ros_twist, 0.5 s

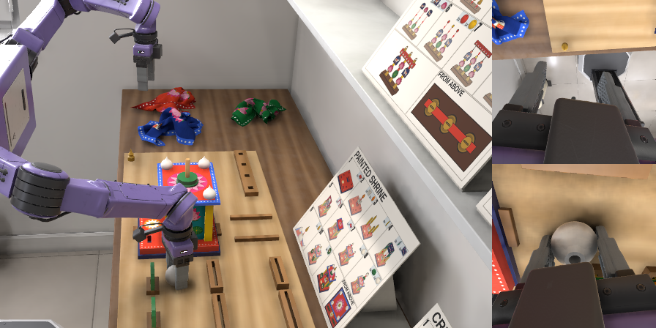R 535 -267 26, 0 0 -100, 34 -94 0, 56. L 428 288 299, 0 0 -100, -17 -99 0, 70. Base. Camera 564 -1438 1012, 9 86 -50, 100 -7 6

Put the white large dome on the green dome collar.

right_twist: {linear: {x: -0.001, y: 0.001, z: 0.145}, angular: {x: 0.00, y: 0.00, z: 0.00}}
right_gripper: {position: 0.046}
left_twist: {linear: {x: 0.000, y: 0.000, z: 0.000}, angular: {x: 0.00, y: 0.00, z: 0.00}}
left_gripper: {position: 0.070}
cmd_vel: {linear: {x: 0.000, y: 0.000}, angular: {z: 0.000}}
